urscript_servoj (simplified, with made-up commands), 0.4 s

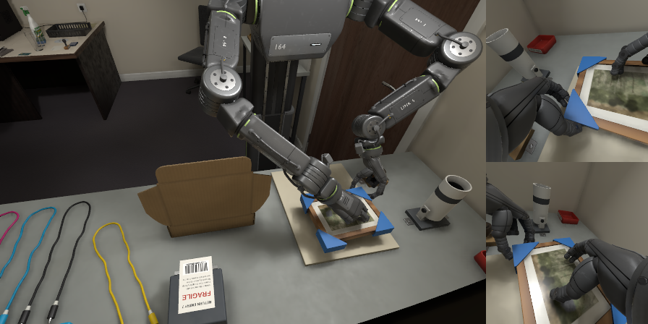R joints 66 19 -101 64 113 -26 -14, 540 34 91, -27 32 -91, 71 70 3, 61, tips 13 3 104, 20 76 105, 5 76 105, -8 34 55, -18 33 50. L joints 71 36 -116 106 28 -66 150, 477 127 73, 10 -38 -92, -69 -70 21, 39, tips 12 -9 105, 19 -62 105, 5 -60 105, -8 -33 52, -18 -33 47. Torso joints 885. Base. Camera 879 -330 650, -72 14 -68, 19 98 0
right: servoj([1.1531, 0.3248, -1.7641, 1.1225, 1.9710, -0.4453, -0.2401])
right: rq_move(63)
right: set_thumb([0.013, 0.003, 0.104])
right: set_index([0.020, 0.076, 0.105])
right: set_middle([0.005, 0.076, 0.105])
right: set_ring([-0.008, 0.034, 0.055])
right: set_little([-0.018, 0.033, 0.050])
left: servoj([1.2470, 0.6351, -2.0302, 1.8422, 0.4924, -1.1583, 2.6157])
left: rq_move(132)
left: set_thumb([0.012, -0.009, 0.105])
left: set_index([0.019, -0.062, 0.105])
left: set_middle([0.005, -0.060, 0.105])
left: set_ring([-0.008, -0.033, 0.052])
left: set_little([-0.018, -0.033, 0.047])
set_torso([0.885])
set_base([0.000, 0.000, 0.0000])

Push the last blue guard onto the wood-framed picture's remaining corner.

right: servoj([1.1474, 0.3128, -1.7645, 1.1009, 1.9761, -0.4616, -0.2452])
right: rq_move(61)
right: set_thumb([0.013, 0.002, 0.104])
right: set_middle([0.003, 0.079, 0.106])
right: set_little([-0.018, 0.033, 0.051])
left: servoj([1.2445, 0.6478, -2.0316, 1.8564, 0.4846, -1.1611, 2.6180])
left: rq_move(155)
left: set_thumb([0.013, -0.013, 0.105])
left: set_index([0.020, -0.056, 0.104])
left: set_middle([0.005, -0.057, 0.105])
left: set_ring([-0.008, -0.035, 0.051])
left: set_little([-0.018, -0.033, 0.046])
set_base([0.000, 0.000, -0.0001])
